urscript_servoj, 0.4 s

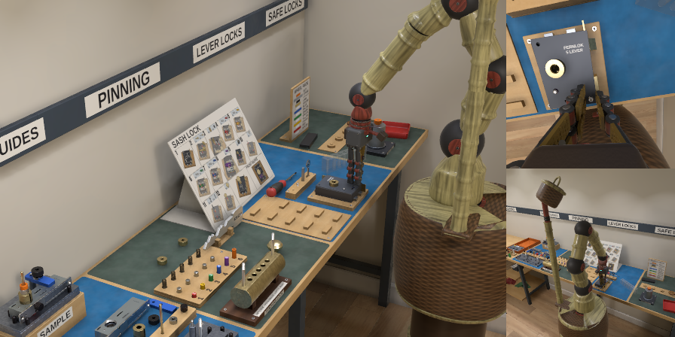R joints -3 -17 37 127 0 33 9, 346 15 67, 1 0 -100, -12 -99 0, 18. Torso joints 174. Base. Camera -401 2091 1137, 43 -79 -43, -88 -48 0
servoj([-0.0456, -0.2996, 0.6384, 2.2119, -0.0021, 0.5828, 0.1651])
rq_move(221)
set_torso([0.174])
set_base([0.000, 0.000, 0.0000])

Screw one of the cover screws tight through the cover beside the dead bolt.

servoj([-0.0581, -0.2993, 0.6370, 2.2135, 0.0063, 0.5864, -0.8144])
set_base([0.000, 0.000, 0.0001])
